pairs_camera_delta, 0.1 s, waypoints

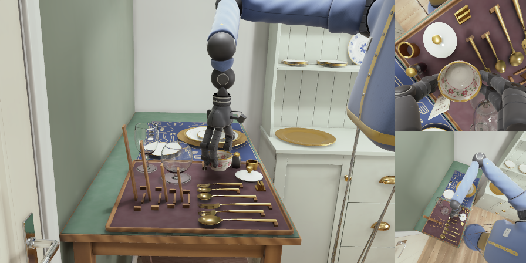R 73 83 1232, -3 96 28, -55 22 -80, 78, tips 0 -53 176, 15 47 178, -15 48 178. Base. Camera 510, 3 -96 -28

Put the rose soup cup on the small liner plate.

position x=+1 y=-11 z=-3 rotation rx=-0.1 ry=-0.4 rz=-0.3 grip=-15 thumb thumb_x=+0 thumb_y=+8 thumb_z=-1 index index_x=+0 index_y=-7 index_z=-1 middle middle_x=+0 middle_y=-8 middle_z=-1 | base forward=+0 left=+0 turn_left=+0.0
